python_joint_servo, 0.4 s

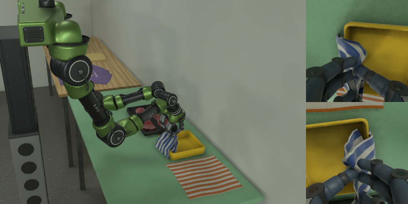R joints -21 20 88 -8 -71 -157, 610 -16 117, -6 12 -99, -100 -1 6, 0, tips 0 -6 143, 12 9 144, -12 7 145. L joints -16 18 91 -5 -72 -161, 609 57 116, -6 -13 -99, 100 1 -6, 0, tips 0 4 143, 12 -9 145, -12 -7 146. Torso joints 722. Base. Camera -41 -1378 1014, 33 84 -43, 94 -35 3
right.servo_j([-0.364, 0.351, 1.530, -0.132, -1.244, -2.737])
right.gripper.move(0.000)
right.move_thumb(0.000, -0.006, 0.143)
right.move_index(0.012, 0.009, 0.144)
right.move_middle(-0.012, 0.007, 0.145)
left.servo_j([-0.283, 0.315, 1.581, -0.082, -1.254, -2.803])
left.gripper.move(0.000)
left.move_thumb(0.000, 0.004, 0.143)
left.move_index(0.012, -0.009, 0.145)
left.move_middle(-0.012, -0.007, 0.146)
torso.move(0.722)
base.move(0.000, 0.000, 0.000)

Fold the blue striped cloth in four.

right.servo_j([-0.335, 0.444, 1.318, -0.109, -1.143, -2.752])
right.move_thumb(0.000, 0.004, 0.138)
right.move_index(0.012, 0.002, 0.142)
right.move_middle(-0.012, 0.000, 0.141)
left.servo_j([-0.262, 0.408, 1.373, -0.069, -1.158, -2.815])
left.move_thumb(0.000, -0.005, 0.138)
left.move_index(0.012, -0.001, 0.142)
left.move_middle(-0.012, 0.002, 0.141)
